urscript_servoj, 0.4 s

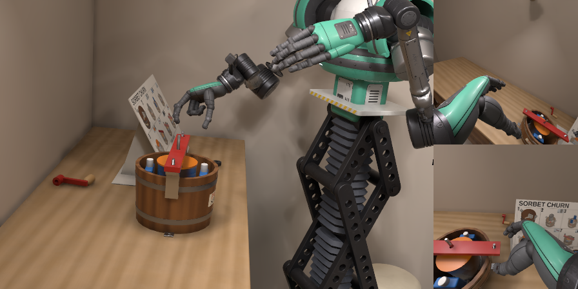R joints 27 20 -50 111 -7 -86 103, 495 -26 229, 37 39 -84, 75 -66 3, 70, tips 15 5 125, 23 89 126, 6 91 125, -10 40 66, -21 39 59. L joints 13 43 39 113 72 -88 41, 438 410 488, 36 -68 -63, -91 -42 -6, 96, tips 15 12 123, 21 -106 124, 4 -106 125, -13 -107 122, -28 -104 102. Torso joints 445. Base. Camera 1021 1459 645, -36 -89 -29, -93 35 8
servoj([0.4696, 0.3550, -0.8687, 1.9425, -0.1287, -1.4963, 1.7998]) # right
rq_move(69) # right
set_thumb([0.015, 0.005, 0.125]) # right
set_index([0.023, 0.089, 0.126]) # right
set_middle([0.006, 0.091, 0.125]) # right
set_ring([-0.010, 0.040, 0.066]) # right
set_little([-0.021, 0.039, 0.059]) # right
servoj([0.2206, 0.7458, 0.6769, 1.9709, 1.2595, -1.5402, 0.7196]) # left
rq_move(0) # left
set_thumb([0.015, 0.012, 0.123]) # left
set_index([0.021, -0.106, 0.124]) # left
set_middle([0.004, -0.106, 0.125]) # left
set_ring([-0.013, -0.107, 0.122]) # left
set_little([-0.028, -0.104, 0.102]) # left
set_torso([0.445])
set_base([0.000, 0.000, 0.0000])

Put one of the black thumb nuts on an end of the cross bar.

servoj([0.2989, 0.4985, -0.8309, 2.0896, -0.1717, -1.7170, 1.8960]) # right
rq_move(76) # right
set_index([0.024, 0.089, 0.126]) # right
set_middle([0.006, 0.089, 0.125]) # right
set_ring([-0.010, 0.040, 0.065]) # right
servoj([0.2218, 0.7473, 0.6767, 1.9721, 1.2595, -1.5412, 0.7221]) # left
set_torso([0.444])
set_base([0.000, 0.000, 0.0001])
